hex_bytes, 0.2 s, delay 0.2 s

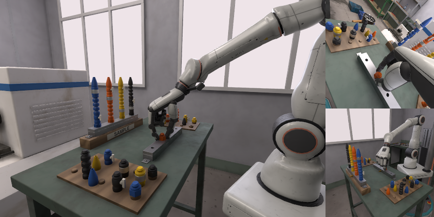R 0 235 609, 0 100 0, -100 0 -8, 7, tips 14 47 176, 26 87 178, 10 63 99, -14 58 88, -31 57 80. Base. Camera 1108, 0 20 98, 100 -1 0

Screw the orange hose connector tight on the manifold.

800800800800800800EB17D170C82B7E48F0827800800800800800800800800800800800800
